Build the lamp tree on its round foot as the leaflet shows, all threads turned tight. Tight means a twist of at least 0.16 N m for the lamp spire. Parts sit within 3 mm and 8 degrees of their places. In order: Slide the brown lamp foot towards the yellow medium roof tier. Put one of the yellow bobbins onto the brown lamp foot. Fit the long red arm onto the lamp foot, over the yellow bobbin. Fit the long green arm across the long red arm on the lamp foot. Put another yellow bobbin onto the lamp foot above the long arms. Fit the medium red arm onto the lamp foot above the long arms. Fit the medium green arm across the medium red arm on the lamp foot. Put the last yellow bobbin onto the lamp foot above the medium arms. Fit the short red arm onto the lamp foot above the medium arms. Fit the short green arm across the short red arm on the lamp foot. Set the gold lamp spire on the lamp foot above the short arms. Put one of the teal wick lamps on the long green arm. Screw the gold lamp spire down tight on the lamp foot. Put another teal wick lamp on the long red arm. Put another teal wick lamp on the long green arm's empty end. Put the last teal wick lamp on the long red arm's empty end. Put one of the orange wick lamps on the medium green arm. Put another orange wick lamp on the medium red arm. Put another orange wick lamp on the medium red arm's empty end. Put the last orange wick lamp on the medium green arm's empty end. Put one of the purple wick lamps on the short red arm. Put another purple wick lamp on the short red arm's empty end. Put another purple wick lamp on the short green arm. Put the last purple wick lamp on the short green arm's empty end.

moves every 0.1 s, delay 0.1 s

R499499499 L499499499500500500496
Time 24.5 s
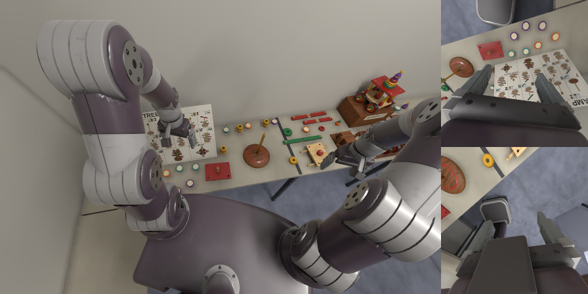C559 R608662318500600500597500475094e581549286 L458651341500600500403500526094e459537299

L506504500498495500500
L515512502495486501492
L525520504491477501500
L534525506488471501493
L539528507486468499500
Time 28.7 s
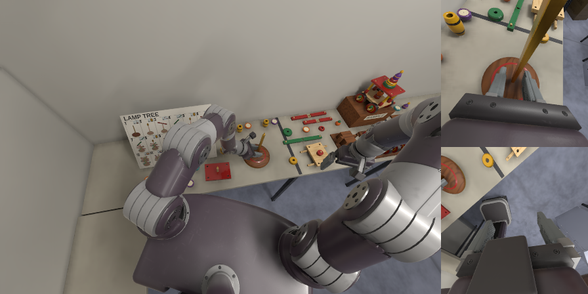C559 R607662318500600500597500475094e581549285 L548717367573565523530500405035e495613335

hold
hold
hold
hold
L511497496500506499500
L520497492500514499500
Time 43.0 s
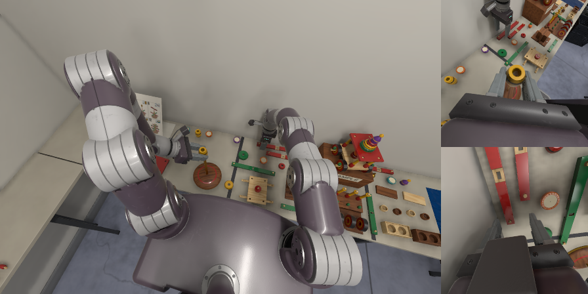C559 R555717380500600500477500403062e553614327 L481666337574564520526500404035e440559319

L501499499
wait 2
R501510499 L501503499
R502521499 L501508500501500500500
R502526499 L501511500
R501522499501500501460 L501511500
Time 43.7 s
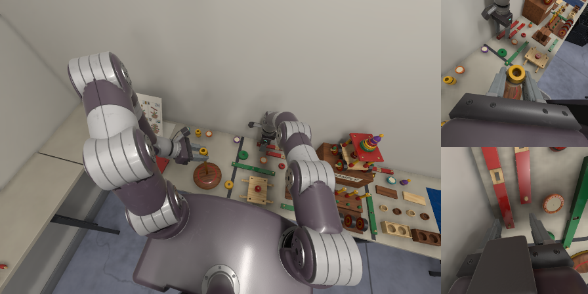C559 R556724380500600500478500403062e554622327 L481669337574564520526500403035e440562321

R500513498501500501460 L501512499
R500504499501500500460 L500514498
R501499499500500500483 L500522498
L500531499
R500499499500500500500 L500537499
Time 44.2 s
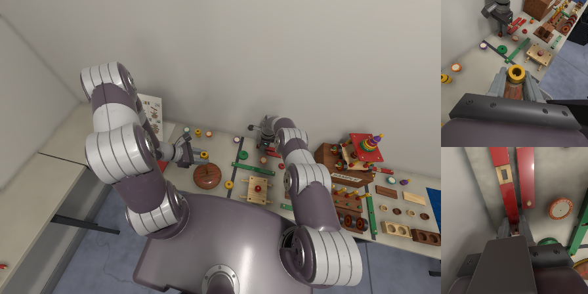C559 R556727380499600500478500403021e554626326 L481678337574564520526500403035e438569325

L500539499
L500539499
L500539498
L500539498
L500539499
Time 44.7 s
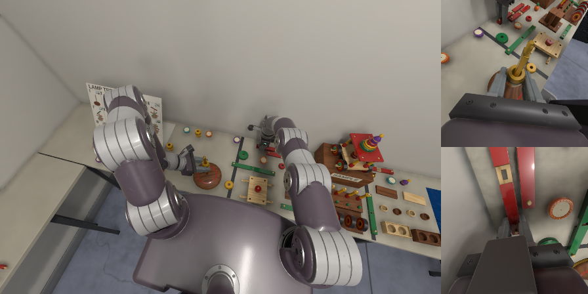C559 R556727380500600500478500403021e554626326 L482699337575564520526500403035e435591332

L500538499
L500535499
L500526498
L500516498
L500507499
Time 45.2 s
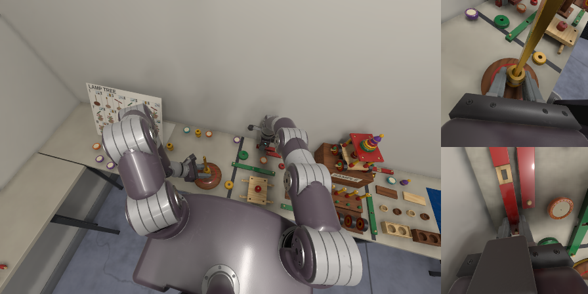C559 R556727380500600500478500403021e554626326 L482716336574564520526500403035e435610334

hold
hold
R501499499
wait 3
R501498498
hold
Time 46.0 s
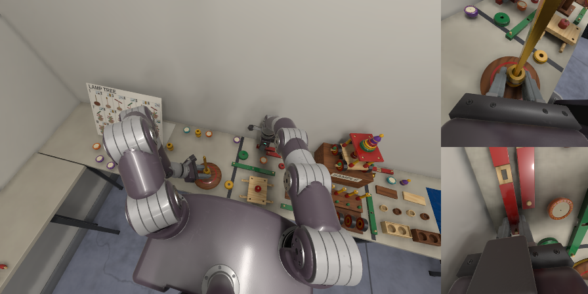C559 R556727380500600500478500403021e554626326 L482717337574564520526500404034e434612334

hold
hold
L501499499500500501518
hold
hold
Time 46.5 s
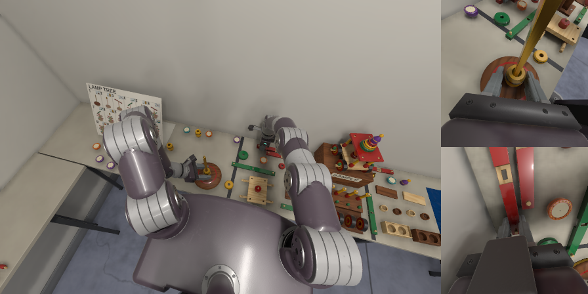C559 R556727380500600500478500403021e554626326 L482717337574564520526500404052e435611334

L500499499
R500496498 L498498499
R500484497 L491491497
R498470495 L483484495500501500500
R494458487 L476480496500506503500
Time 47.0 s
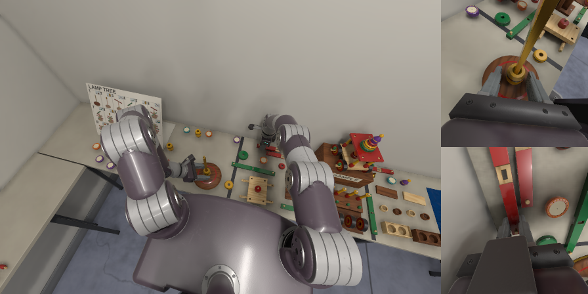C559 R556723380500600501478500403021e554622326 L479715336574564520526501404052e433610333

R490452479 L474481501499512506497
R488450472 L479489510499520510500
R487450469499498500500 L485497517499527513500
R486451469499494500500 L489501522500531515500
R486452470499488500500 L488501524502532515497
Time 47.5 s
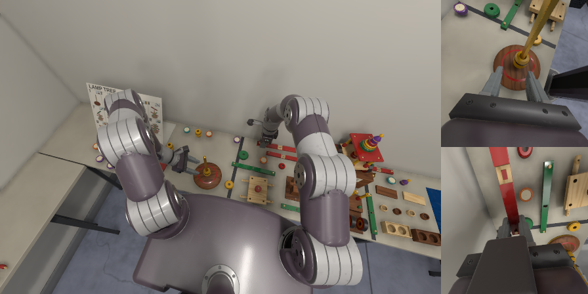C559 R549697367500600502481502402021e550585322 L468710342563577493488501401049e434596338

R486454470498479500500 L487501524504532515500
R487456471498471500500 L486501524505532515500
R489462475499466500500 L486501525507531514500
R491468479499463500500 L486501526509531513496
R492473482499463500500 L486500527510531512500
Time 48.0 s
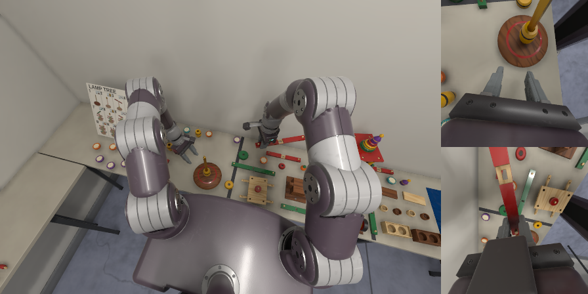C559 R543677355500600502525502403021e547566312 L460711354535590475441501419042e444593344

R493473483499463500500 L487500527511532511500
R493474483499463500500 L487500528512532509500
R491474482499462500500 L487500528513532508497
R489477482499463500500 L487499529515532506500
R488479482499463500500 L489499529515531504500
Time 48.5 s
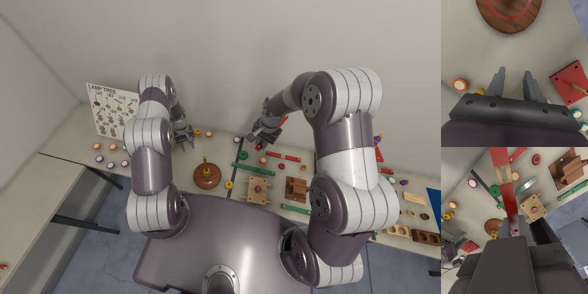C559 R539664346500600501580501440021e544554302 L453712370506598484406500465039e453593346

R486483482500463500500 L491499525512526503500
R483487482500463500500 L494499518509520502500
R480491481499463500500e490490489 L497499509506511501500
R479494481499463500500e489492491
R477496481500463500500e488494491
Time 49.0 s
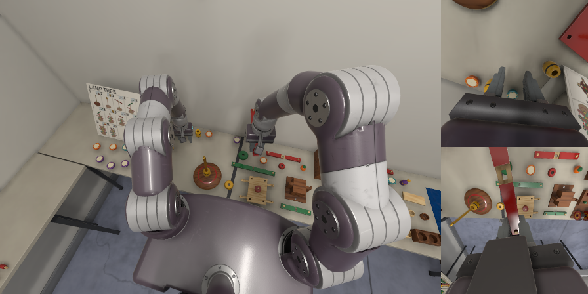C559 R530658337500600500600500503021e541548293 L450712380500600500400500499039e453593346

R475499481500464500500e488497491 L500500498500500500500
R475499482500464501500e487498492
R476500484500463501500e488499493
R477501489500463500500e487502497
R478503495500464500500e487505501
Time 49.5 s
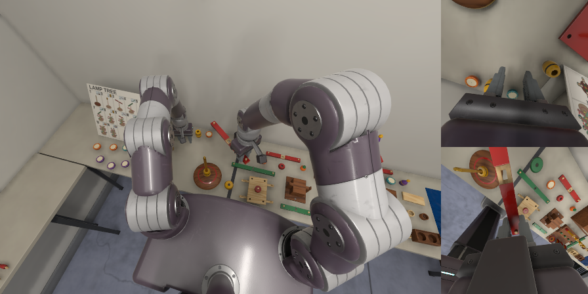C559 R516658329501600501572499569021e533546288 L450712380500600500400500499039e453593347

R479504502500464501500e487507506
R480505508500463501500
R481507515500463501500
R483508520500464500500
R484508522501465500500
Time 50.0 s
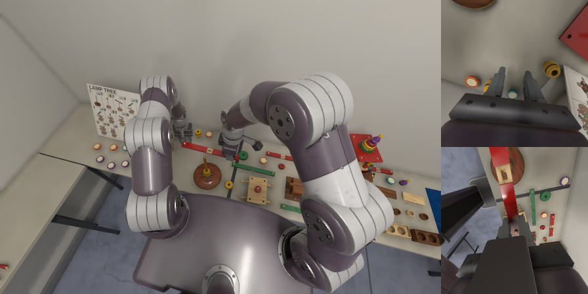C559 R506661333500600500520500598021e528550292 L450713380500600500400500499039e453593347

R486509521501468501500
R490514514501478501500
R496518506501489501500
R499513501
hold
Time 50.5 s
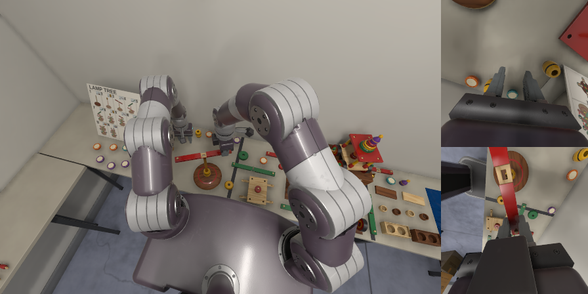C559 R500669340500600500480500598021e523559299 L450713380500600500400500499039e454593346

R501500498500500500500
hold
hold
R502503500
R503507500
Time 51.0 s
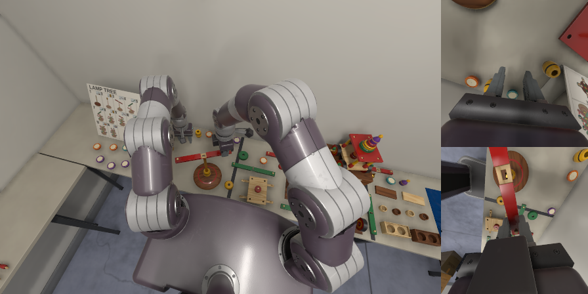C559 R500669341500600501480499598021e523559300 L450713380500600500400500499039e453593346

R502510500
R501510499
R501511499
R501510498
R501506498
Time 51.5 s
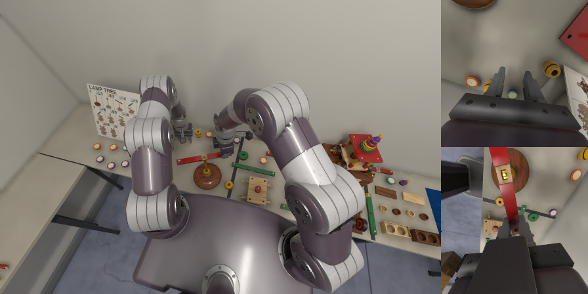C559 R501675341500600500480499598021e522563302 L450713380500600500400500499039e453593346

hold
hold
hold
R501511498
R501523499
R501533499
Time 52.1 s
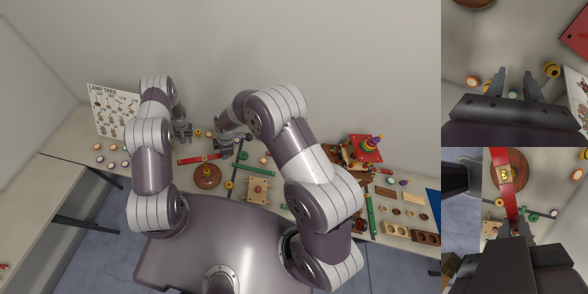C559 R501680341500600501481499598021e521567305 L450713380500600500400500499039e453593346

R501536499
R501538498501500500500
R501538498
R500537498
R500533498
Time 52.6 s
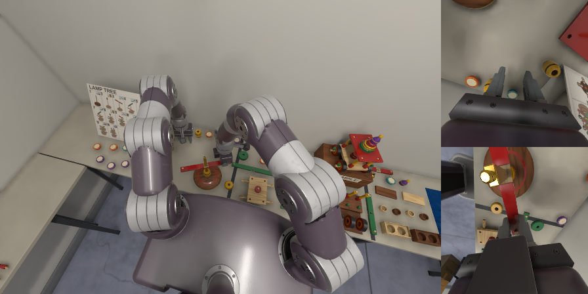C559 R501697341500600501481499598021e518579309 L450713380500600500400500499039e454593346

R500524498
R500515498
R500507497
hold
hold
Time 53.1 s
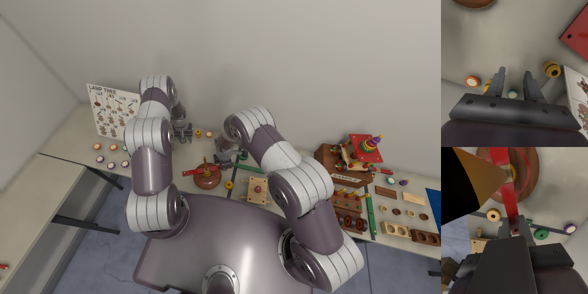C559 R501708341500600501481499598021e516588312 L450713380500600500400500499039e453593346

R500499498500499500516
hold
hold
hold
R502498499
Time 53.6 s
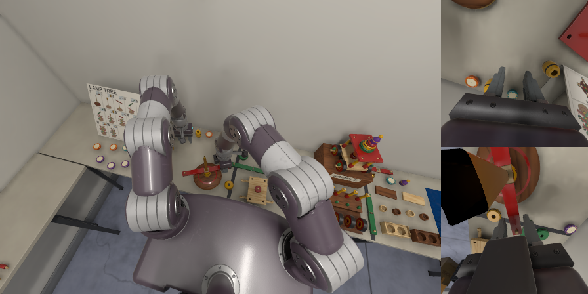C559 R501708341500600501481499598037e516588312 L450713380500600500400500499039e454593346

R508489501
R515481503 L503499499500501500500
R528485508 L515499499500508500500
R539495512 L530499499500517500500
R548503515499501500500 L544499500500525500500
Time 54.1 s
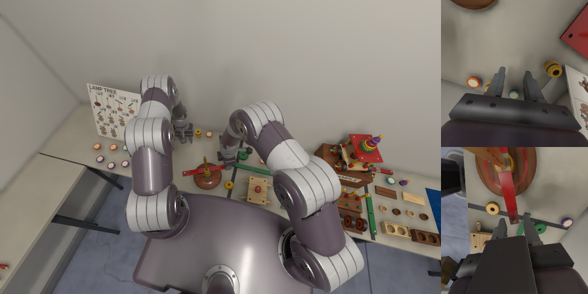C559 R509703344500600501480499598037e524584314 L454713380500600500400500507039e458593347

R551506517500503500500 L553499500500531500500
R551507518500506499500 L556499499500533500500
R551506517500509499500 L556499497500534499500
R551506517500511499500 L556499493500534499500
R551506517501512500500 L555499488501535499500
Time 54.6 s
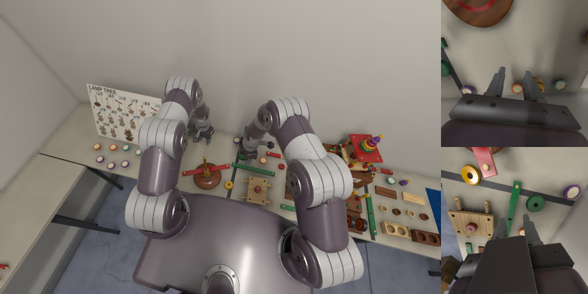C559 R532706352500600500488500599037e538587319 L477713380499600499416500554039e472594345

R552506518501513500500 L553499481501535499500
R552506518501514499500 L550500475500535499500
R551507518500513499500 L547500469500535500500
R550506518500513499500 L544500465500535500500
R545507516501512500500 L542499461500534499500
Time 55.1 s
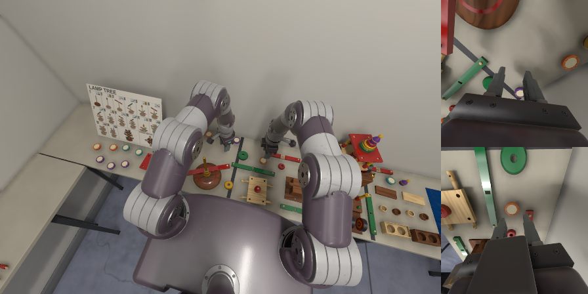C559 R558710361500600500510500599037e556594323 L504713370499600500464500593039e491594339

R538508513501510499500 L540499461499533499500
R524513508501507499500 L535500463499529499500
R510518503 L529503469500525499500
R502513501 L518510480500516499500
L507517491499507500500
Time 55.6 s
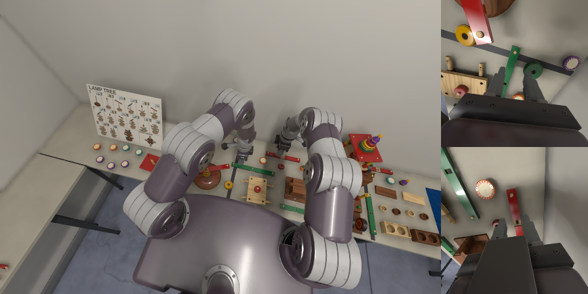C559 R574716367499600501525500597037e565604324 L524714352499600500519500598039e505592329

L501513497
L500505499500500499500
hold
R499499499
hold
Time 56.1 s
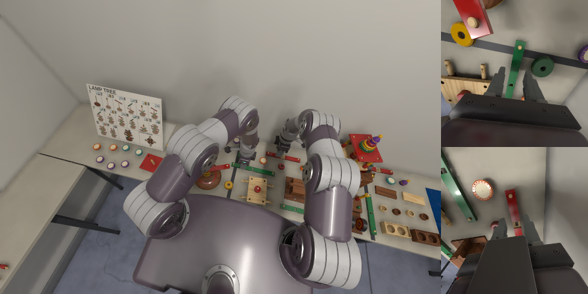C559 R575718367500600501525499597037e566605324 L526719350500600500525500597039e508597328

hold
R498499500 L498499500
hold
R498499499 L498499500
hold
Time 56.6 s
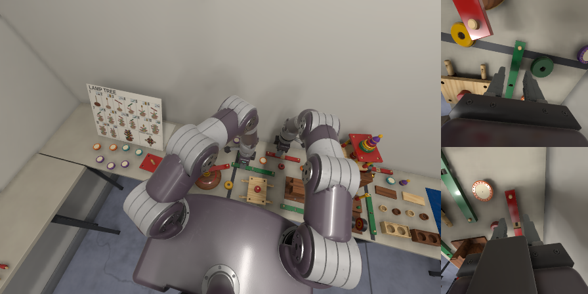C559 R574718368500600501525499597037e566606324 L526719350500600500525500597039e508597328

hold
hold
L499511499
L500522499500501500500
L500525499
L499521500
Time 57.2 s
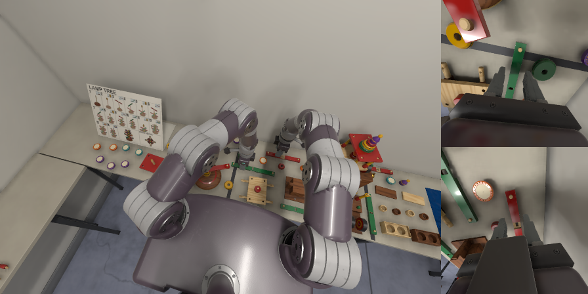C559 R574718368500600501525499597037e566606324 L526723350500600499525501597039e508601329

L499512500
hold
L500499499
L499499498501500500473
L499499499
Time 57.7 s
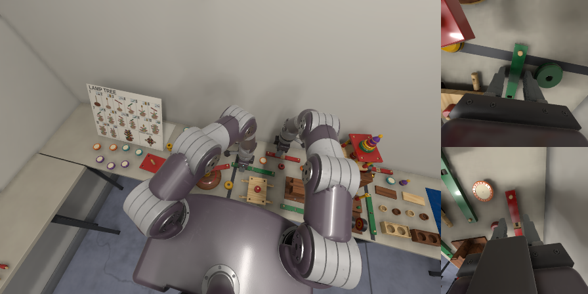C559 R574718368500600501525499597037e565606324 L526729350500600499526501597039e508607329

hold
hold
hold
hold
L498485501500501500500
L495471503500503500500
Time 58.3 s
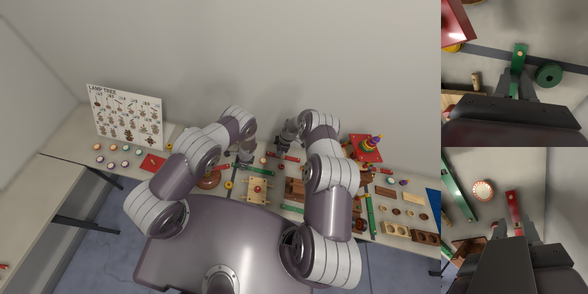C559 R574718368500600501525499597037e565606324 L525729350500600500526500597021e508607329

L486461509500508500500
L476460515499514500500
L470459520499519500500
L466460522500522500500
L464460521500523501500
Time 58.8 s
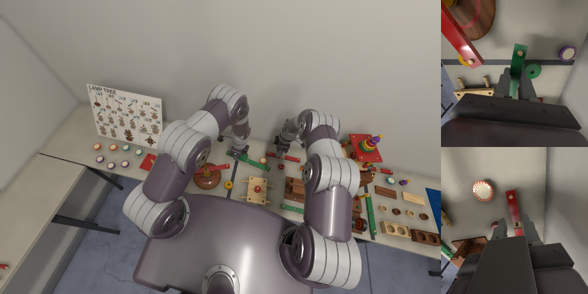C559 R574718368500600501525499597037e566606324 L516709357501600500547500588021e501590331

L463460517500523501500
L462458510500524501500
L462458502500524501500
L462458493500524501500
L462459486500524500500
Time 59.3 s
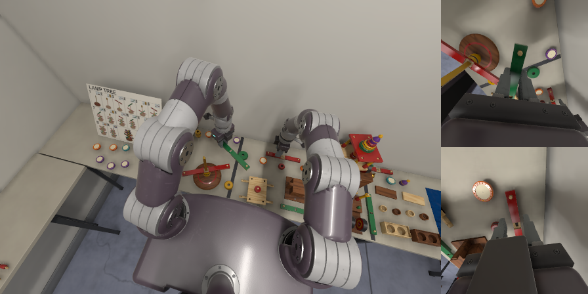C559 R574718367500600501525499597037e566606324 L497689363500600500579500561021e485571331

L463460480500523500500
L465461477499522501500
L468465478499520501500
L473472481499517501500
L482490486499512501500
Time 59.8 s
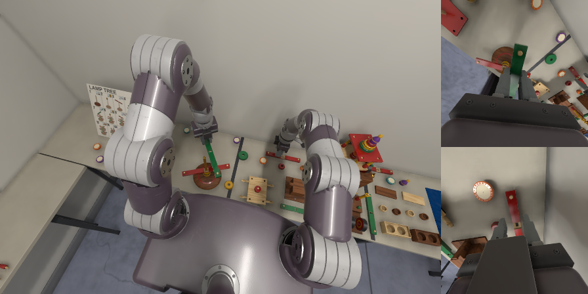C559 R574718368500600501525499597037e566606324 L480669354501600501596499527021e472552319

L491507492
L496510497500502500500
hold
hold
hold
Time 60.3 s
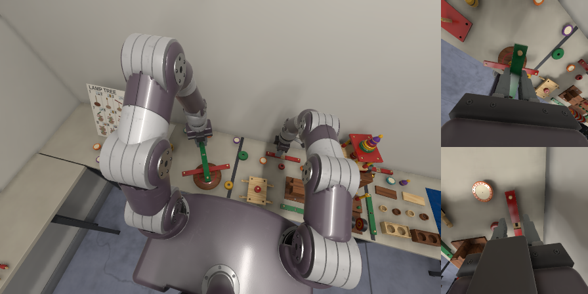C559 R574718368500600501525499597037e566606324 L476670351500600500598500519021e469551317

hold
hold
L501500499
hold
hold
